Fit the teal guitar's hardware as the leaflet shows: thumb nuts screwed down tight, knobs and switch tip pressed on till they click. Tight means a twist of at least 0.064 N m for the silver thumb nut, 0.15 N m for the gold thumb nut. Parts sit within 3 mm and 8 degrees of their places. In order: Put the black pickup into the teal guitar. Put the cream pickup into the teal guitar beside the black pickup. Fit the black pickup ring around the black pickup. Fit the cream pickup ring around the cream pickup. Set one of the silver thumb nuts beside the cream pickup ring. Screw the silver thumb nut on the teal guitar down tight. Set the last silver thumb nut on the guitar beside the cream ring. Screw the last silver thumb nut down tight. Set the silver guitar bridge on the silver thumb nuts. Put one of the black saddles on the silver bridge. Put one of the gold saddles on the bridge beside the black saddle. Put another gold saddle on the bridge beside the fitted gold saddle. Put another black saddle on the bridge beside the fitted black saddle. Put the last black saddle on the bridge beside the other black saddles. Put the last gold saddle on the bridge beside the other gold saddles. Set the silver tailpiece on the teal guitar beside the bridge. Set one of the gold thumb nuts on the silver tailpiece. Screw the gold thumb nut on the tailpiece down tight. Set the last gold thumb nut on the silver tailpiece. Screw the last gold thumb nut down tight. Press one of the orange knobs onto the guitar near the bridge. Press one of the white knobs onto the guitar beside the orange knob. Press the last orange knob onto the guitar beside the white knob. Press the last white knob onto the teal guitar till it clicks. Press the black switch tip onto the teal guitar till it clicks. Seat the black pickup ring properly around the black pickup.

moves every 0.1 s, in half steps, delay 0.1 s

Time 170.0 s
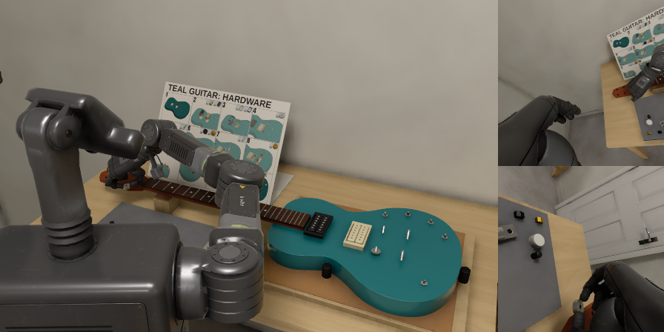C531 R413687539491590542402500478007t517531607i518562608m507544566r490542559l478541553e493647472 L369592478501600501500501400096t515512623i521394624m504394625r487393622l472396602e320600430

R577464476501538502500i500496497m500500501
R584486472501538502500t500503499i500495497
R589494472501540502500i501494497m500500499r500501499l500500499
R589498472501538502500t500504498m500500498r500501498e589482472
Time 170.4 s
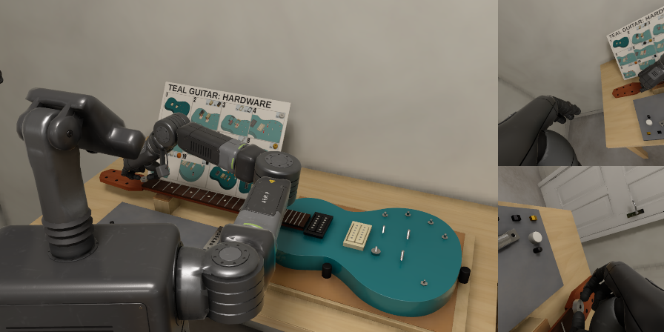C531 R426680535500590544400500500007t518531607i518562608m507544567r490542559l478541553e512642470 L369592478501600501500501400096t515512623i521394624m504394625r487393622l472396602e320600431

R587498473503538501500t500505498i501493497m500500497l500501498
R587498473501538502500t500506497i501493496m500501498r500501498
R587498473501540502500m500501498
R587498473500540500500
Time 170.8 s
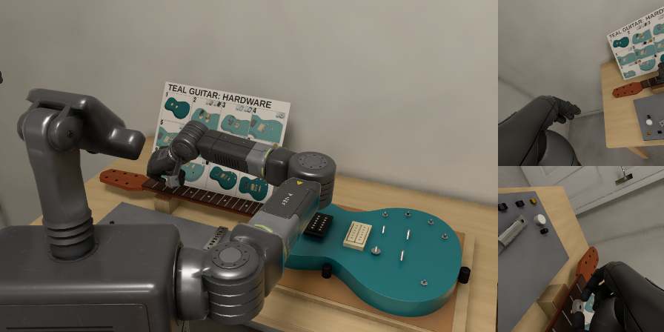C531 R447680529512589543405498530007t517531607i518561608m507545564r490543557l478542551e530639464 L369592478501600501500501400096t515512623i521394624m504394625r487393622l472396602e320600430

R587498473502538499500
R588498475502538499500
R588498475501538502500e553496458
R587498473501540502500
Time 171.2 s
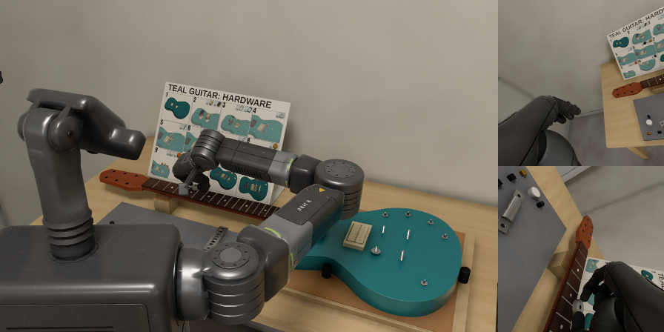C531 R465680524523589540416497555008t517531607i518561608m507545563r490543556l478542551e542639456 L369592478501600501500501400096t515512623i521394624m504394625r487393622l472396602e320600431

R588498475501540502500
R585500474500538500500
R588498475502538499500
R588498475502540499500t500505498
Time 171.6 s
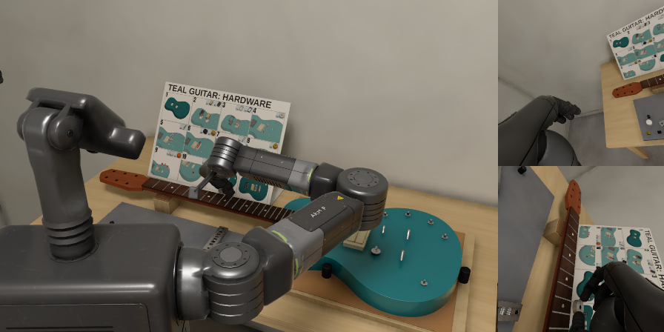C531 R480680519531589534432495573008t517531607i518561608m507545563r490543556l478542551e552639448 L369592478501600501500501400096t515512623i521394624m504394625r487393622l472396602e320600430

R588498475502538499500t500504498i501494497
R588496475500538500500t500505498i501493497e532494460
R588496475503538501500t500504498i501494497e529492459
R588498475503540501500t500502499i501496498m500500501
